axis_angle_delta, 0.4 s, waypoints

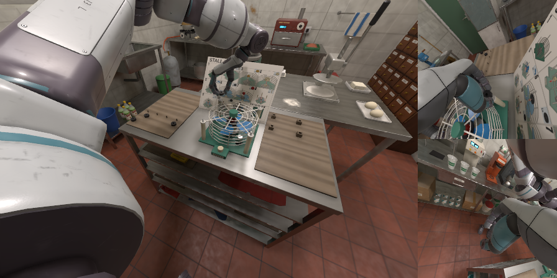R 620 -439 284, 0 0 -100, -100 9 0, 36, tips 21 30 153, 30 86 155, 6 86 155. L 746 496 169, 0 0 -100, 77 -64 0, 20, tips 22 -37 152, 30 -77 154, 6 -79 154. Base. Head 45 45. Camera 215 58 497, 50 50 -70, 71 -71 0

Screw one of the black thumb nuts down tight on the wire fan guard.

right position: 0.0 0.0 0.0; gripper: 3.6; thumb: -0.1 0.0 0.0; index: 0.0 0.0 0.0; middle: 0.0 0.0 0.0
left position: -0.2 0.0 -0.8; rotation: 0.00 -0.02 -1.00 0.9; gripper: 0.5; thumb: 0.1 -0.8 -0.2; index: 0.0 0.6 -0.2; middle: -0.1 0.3 -0.1
base: 0.0 0.0 0.0
head: -0.1 0.0
